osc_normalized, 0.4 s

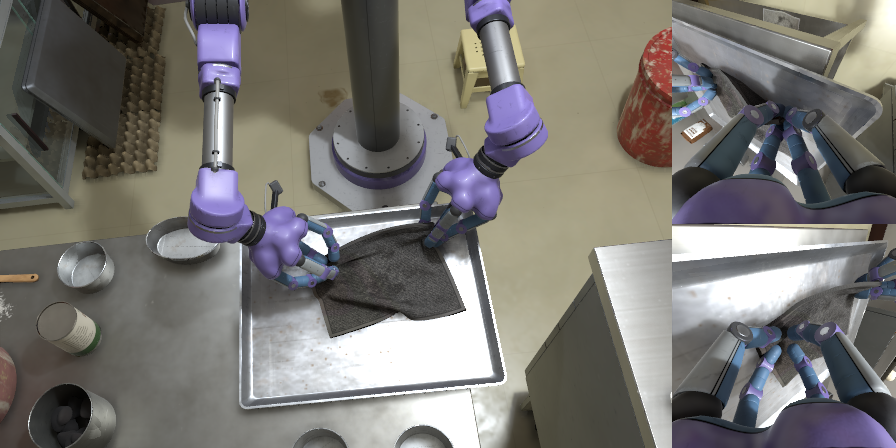R 733 -261 31, 14 58 -81, 82 38 42, 20, tips 0 -19 179, 21 0 179, 0 21 179, -21 1 179. L 726 -40 33, 20 -55 -81, -68 51 -52, 0, tips 0 10 181, 13 3 181, -1 -10 184, -9 1 183. Camera 1230 -235 1094, -48 1 -88, 20 97 -10

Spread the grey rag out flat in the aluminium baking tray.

[0.010, -0.029, -0.016, 0.000, 0.000, 0.000, 0.94, 0.000, 0.047, -0.003, -0.040, 0.000, 0.003, 0.000, -0.040, 0.003, 0.038, 0.000, 0.003, 0.000, 0.000, 0.000, 0.000, 0.000, 0.000, 1.00, 0.000, 0.000, 0.000, 0.000, 0.000, 0.000, 0.000, 0.000, 0.000, 0.000, 0.000, 0.000]
